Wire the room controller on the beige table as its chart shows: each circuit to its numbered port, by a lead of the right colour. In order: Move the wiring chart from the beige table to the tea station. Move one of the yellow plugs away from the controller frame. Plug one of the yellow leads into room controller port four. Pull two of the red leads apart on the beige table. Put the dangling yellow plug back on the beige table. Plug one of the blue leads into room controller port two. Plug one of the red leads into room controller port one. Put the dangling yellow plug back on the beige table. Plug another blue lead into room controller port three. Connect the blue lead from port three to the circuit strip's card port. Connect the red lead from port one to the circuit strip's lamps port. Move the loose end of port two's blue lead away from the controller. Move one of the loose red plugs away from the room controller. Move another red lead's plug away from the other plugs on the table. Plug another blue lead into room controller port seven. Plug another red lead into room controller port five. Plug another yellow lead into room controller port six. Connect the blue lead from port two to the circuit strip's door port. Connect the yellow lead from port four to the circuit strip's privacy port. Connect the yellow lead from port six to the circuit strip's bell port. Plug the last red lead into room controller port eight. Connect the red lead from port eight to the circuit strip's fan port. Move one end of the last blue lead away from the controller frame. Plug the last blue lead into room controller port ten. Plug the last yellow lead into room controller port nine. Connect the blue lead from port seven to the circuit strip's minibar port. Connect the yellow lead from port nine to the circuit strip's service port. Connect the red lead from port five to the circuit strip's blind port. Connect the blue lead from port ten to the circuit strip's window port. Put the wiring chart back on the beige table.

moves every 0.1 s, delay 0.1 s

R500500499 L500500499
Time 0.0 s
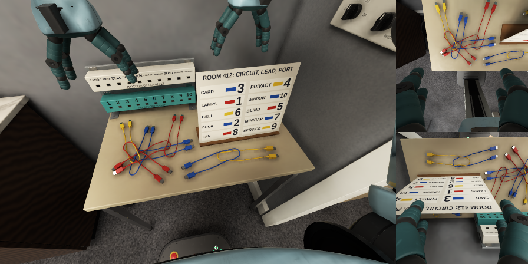C551 R527542355500600500401500483112t519434631i519566631m481566631r481434631e567507293 L448543321500600500599500517112t519566631i519434631m481434631r481566631e408503257

R500497499 L500497499
R500492498e498494501 L500492499e501493501
R500484498e499485501 L500484498e501485501
R500476498e499478501 L500476498e501477501
R501469498e496475501 L500469498e502474502
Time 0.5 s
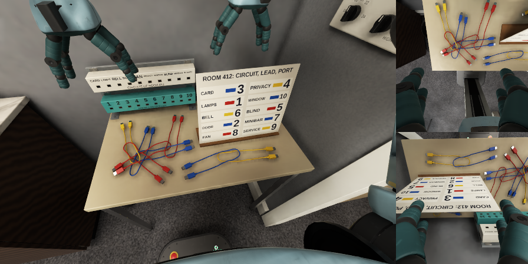C551 R527541355500600500401500484112t519434631i519566631m481566631r481434631e567506292 L448543321500600500599500517112t519566631i519434631m481434631r481566631e408502257

R501468498e496475501 L500468499e502474502
R500471499e496475501 L501471499e502475502
R500474499e498476502 L500474499e501475502
R500475499e499476502 L500475499e501475502
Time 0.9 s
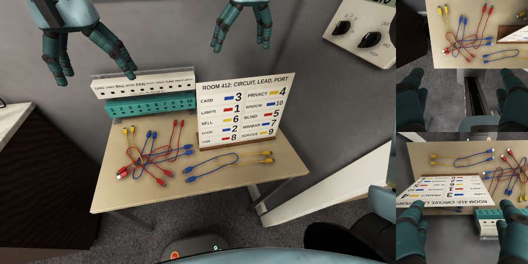C551 R527540355500600500401500483112t519434631i519566631m481566631r481434631e566506293 L448541321500600500599500517112t519566631i519434631m481434631r481566631e408501257

R500474499e499475501 L500474499e501475502
R500474498e498475501 L500473498e501474502
R500474498e498475501 L500474498e500475501
R500474498e499476501 L500474498e501475501
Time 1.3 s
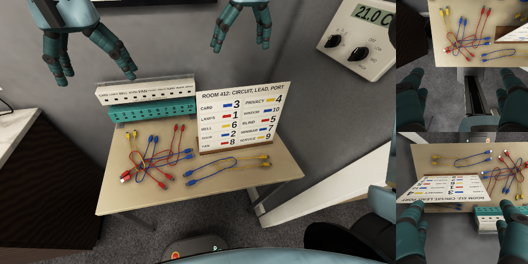C551 R527540355500600500401500483112t519434631i519566631m481566631r481434631e566506293 L448541321500600500599500517112t519566631i519434631m481434631r481566631e408502257

R501476499e500476502 L500477499e500476502
R501482499e502477502 L501482499e499477502
L501490499
hold
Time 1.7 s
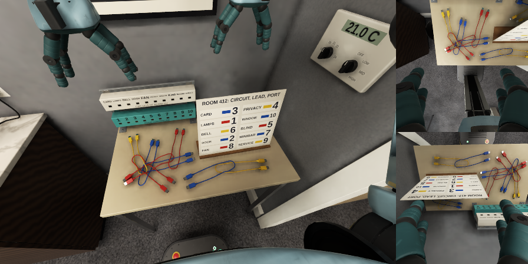C551 R527541355500600500401500484112t519434631i519566631m481566631r481434631e567506293 L448543321500600500599500517112t519566631i519434631m481434631r481566631e408502257

hold
hold
hold
R509494493
R519489487
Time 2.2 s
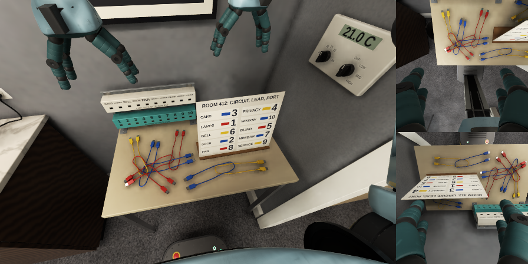C551 R527542355500600500401500483112t519434631i519566631m481566631r481434631e568507292 L448543321500600500599500517112t519566631i519434631m481434631r481566631e408503257

R533482478
R544477472
R551473469
R551473469
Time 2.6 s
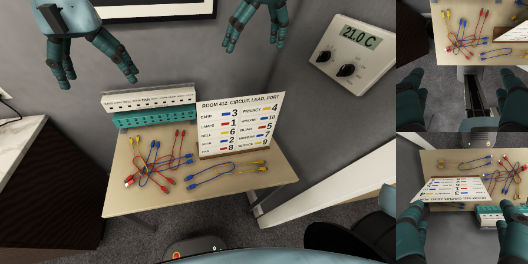C551 R539536348500600501401500484112t519434631i519566631m481566631r481434631e580504285 L448543321500600500599500517112t519566631i519434631m481434631r481566631e408503257

R543477473
R533482478
R519489486
hold
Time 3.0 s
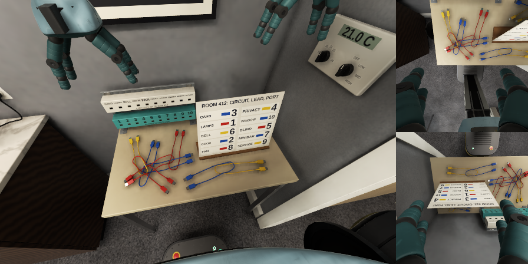C551 R553528340499600501401499484112t519434631i519566631m481566631r481434631e589504279 L448543321500600500599500517112t519566631i519434631m481434631r481566631e407503258

hold
hold
hold
hold
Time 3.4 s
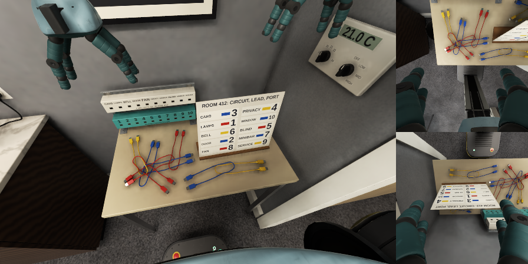C551 R554528339500600500401500484112t519434631i519566631m481566631r481434631e589504278 L448543321500600500599500517112t519566631i519434631m481434631r481566631e408503257

hold
R500499498
R500498497
hold
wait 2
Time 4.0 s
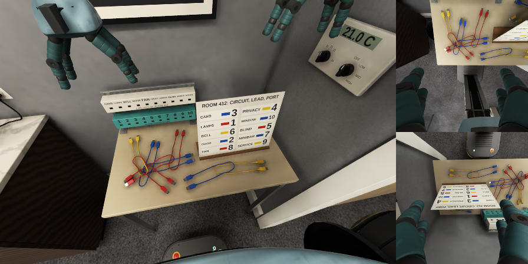C551 R554527339500600500401500484112t519434631i519566631m481566631r481434631e589504278 L448543321500600500599500517112t519566631i519434631m481434631r481566631e408503257

hold
L500500499
L506502499500499497500
L517505499499498493500
L532509500497496487500e505502508
L547512500495493481500e509503512
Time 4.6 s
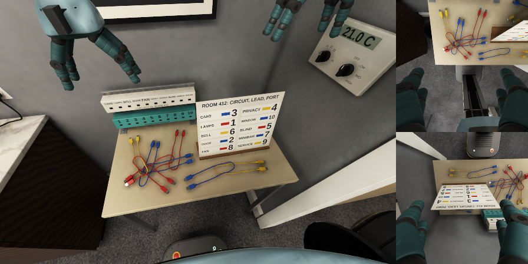C551 R554527339500600500401500484112t519434631i519566631m481566631r481434631e589504278 L451544321505600500598496518112t519566631i519434631m481434631r481566631e408504259

L563513499492489476500e511505515
L577512497488485470500e512508518
L589509496483480465500e513510521
L597503497477474461500e514513523
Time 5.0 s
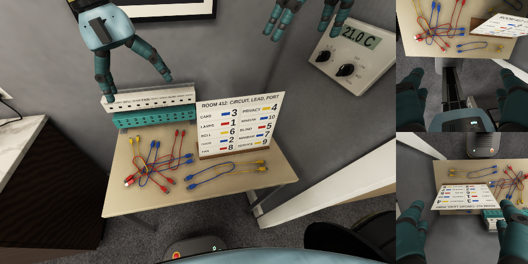C551 R554527339500600500401500484112t519434631i519566631m481566631r481434631e589504278 L474549321533594492590471533112t519566631i519434631m481434631r481566631e413505264

L601495499469467458500e516515525
L601488504460461458500e517519527
L597483513450456458500e519522528
L589484525441451460500e521525529
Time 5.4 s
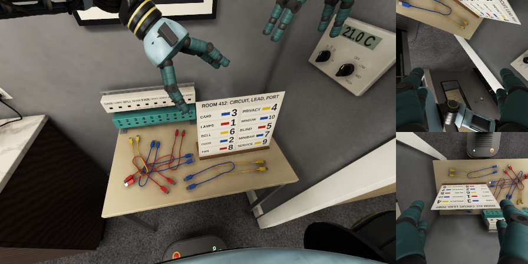C551 R554527339500600500401500484112t519434631i519566631m481566631r481434631e589504278 L510547321576563483551459576112t519566631i519434631m481434631r481566631e420510273

L577492538431447464500e522528528
L562508548422445469500e523532527
L547530553415444474500e523534525
L530551552413445479500e522534522
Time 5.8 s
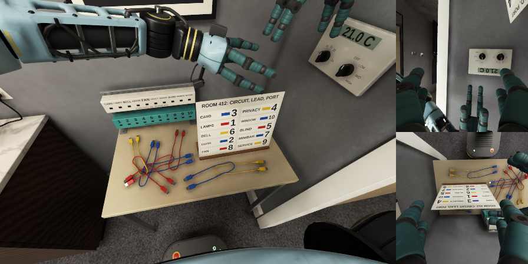C551 R554527339500600500401500484112t519434631i519566631m481566631r481434631e589504278 L537544335598520506488528595112t519566631i519434631m481434631r481566631e428519282

L512567546416447485500e518531518
L494575535423450492500e512527514
L480577524427452499500e509521510
L469572515428452503500
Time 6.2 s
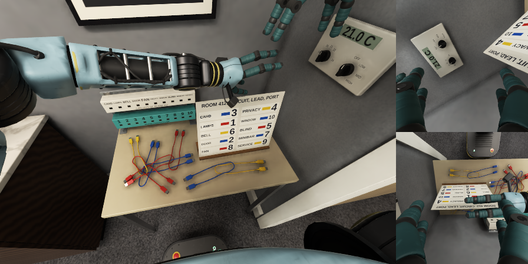C551 R554527339500600500401500484112t519434631i519566631m481566631r481434631e589504278 L541566352585530543462592512112t519566631i519434631m481434631r481566631e433528287

L463558507431452505500
L460540501436453506500
L461522495443455507500
L463509488449458507500e512504502
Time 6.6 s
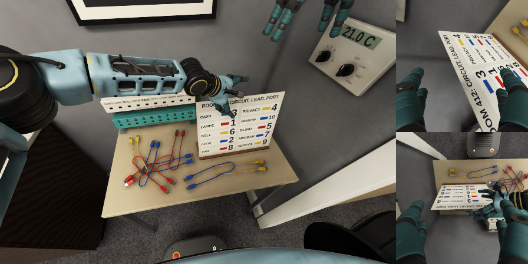C551 R554527339500600500401500484112t519434631i519566631m481566631r481434631e589504278 L528587355557571542477563426112t519566631i519434631m481434631r481566631e437531288

L466500483455461507500e512504502
L468493481460465507500e510505501
L471489480466469507500e511502501
L475487481471474507500e510502500
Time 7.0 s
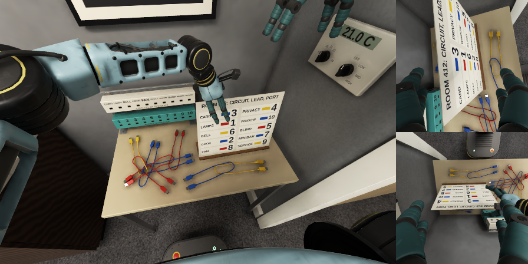C551 R554527339500600500401500484112t519434631i519566631m481566631r481434631e589504278 L516587350536591520514516402112t519566631i519434631m481434631r481566631e439532288

L478487483477478507500e509502501
L482489485481483506500
L487491488486487505500
L492494492491492503500
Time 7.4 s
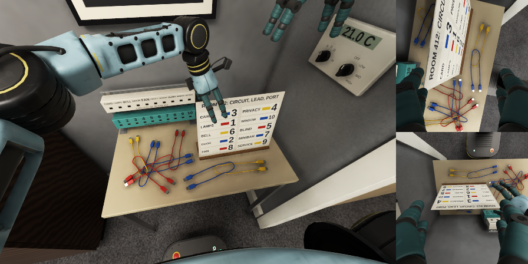C551 R554527339500600500401500483112t519434631i519566631m481566631r481434631e589504278 L509583344526596502538491408112t519566631i519434631m481434631r481566631e441532288

L495496495496496502500
hold
hold
hold
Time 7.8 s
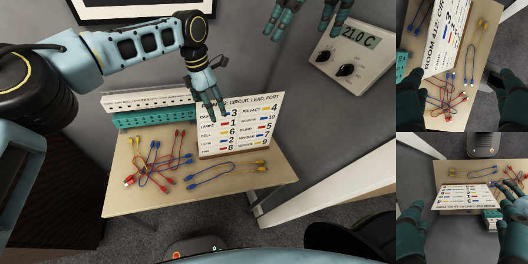C551 R554527339500600500401500484112t519434631i519566631m481566631r481434631e589504278 L507582343524597498543487411112t519566631i519434631m481434631r481566631e441531288

hold
hold
hold
L498499497
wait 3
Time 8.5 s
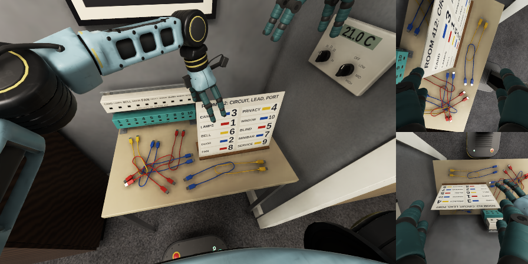C551 R554527339500600500401500484112t519434631i519566631m481566631r481434631e589504278 L507582343524597498543487411112t519566631i519434631m481434631r481566631e441531288

hold
B503500497
B511500488
B522499476
B533498465
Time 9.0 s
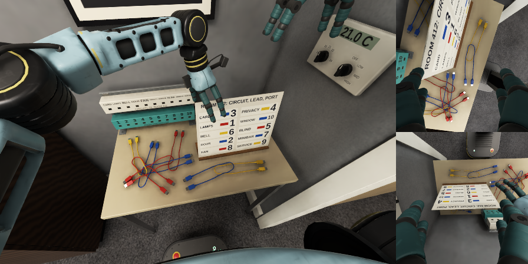C551 R554527339500600500401500483112t519434631i519566631m481566631r481434631e589504281 L507582343524597498543488411112t519566631i519434631m481434631r481566631e442532292

B541498457
B546498451
B546497450
B544497453
